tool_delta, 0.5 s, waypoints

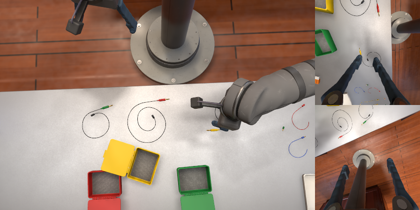R -131 669 321, 0 100 0, -98 0 18, 124. L 184 816 99, 0 100 1, 29 -1 96, 37. Camera 929, 0 99 16, 100 0 0

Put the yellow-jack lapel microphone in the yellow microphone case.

R500500500 L489467560501501463495
